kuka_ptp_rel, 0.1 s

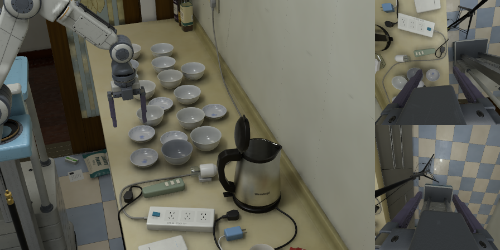R joints -36 23 108 0 49 36, 607 51 308, 0 0 -100, 0 -100 0, 80. L joints 89 21 114 0 45 -89, 288 566 299, 0 0 -100, 0 -100 0, 80. Torso joints 889. Camera 1640 454 1199, -80 17 -57, 24 97 -4

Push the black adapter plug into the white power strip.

R: PTP_REL {A1 -0.01, A2 0.14, A3 0.05, A4 0.02, A5 -0.17, A6 0.00}
L: PTP_REL {A1 -0.02, A2 0.15, A3 0.04, A4 0.01, A5 -0.17, A6 0.02}
